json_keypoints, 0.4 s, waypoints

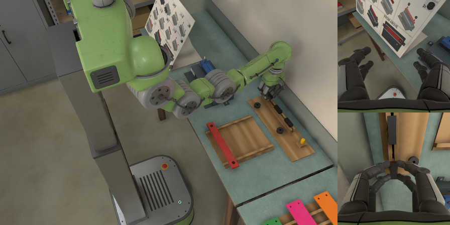R 643 -75 910, 0 0 -100, -100 0 0, 10, tips 18 -14 146, 18 12 146, -18 13 146, -18 -13 146. L 254 306 955, 50 61 -62, 77 -64 0, 101, tips 18 59 146, 18 -58 147, -18 -58 146, -18 59 147. Base. Camera -43 -822 1999, 16 60 -78, 93 -36 -8
{"right": {"points": [642.3, -74.7, 1030.3, 657.8, -74.7, 910.4, 627.5, -74.7, 910.3], "thumb": [18.2, -13.8, 145.6], "index": [18.4, 12.5, 146.0], "middle": [-18.4, 13.0, 146.0], "ring": [-18.4, -13.4, 145.9]}, "left": {"points": [193.7, 233.6, 1029.2, 300.7, 267.5, 955.3, 207.7, 345.1, 955.5], "thumb": [18.4, 58.7, 146.4], "index": [18.4, -58.4, 146.7], "middle": [-18.4, -58.4, 146.4], "ring": [-18.4, 58.8, 147.1]}, "base": [0.0, 0.0, 0.000]}

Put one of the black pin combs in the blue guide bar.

{"right": {"points": [622.8, -45.6, 1084.5, 632.9, -45.6, 964.5, 612.9, -45.6, 964.5], "thumb": [18.2, 0.9, 139.2], "index": [18.4, -8.9, 135.4], "middle": [-18.4, -8.3, 135.7], "ring": [-18.4, 7.7, 135.7]}, "left": {"points": [193.4, 233.5, 1029.1, 300.6, 267.3, 955.3, 207.5, 345.0, 955.4], "thumb": [18.4, 58.3, 146.1], "index": [18.4, -58.3, 146.4], "ring": [-18.4, 58.7, 147.2]}}
